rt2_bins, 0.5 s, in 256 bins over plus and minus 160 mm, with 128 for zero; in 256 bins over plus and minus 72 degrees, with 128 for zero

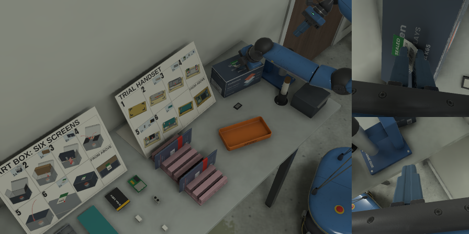R 579 -219 157, 45 52 -72, 76 -65 1, 0. L 743 56 125, 42 -28 -87, -72 48 -50, 12. Base. Camera 429 1315 1390, 27 -55 -79, -89 -45 0

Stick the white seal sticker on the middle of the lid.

0 128 128 128 128 128 128 249 125 130 136 128 128 128 230 128 128 128
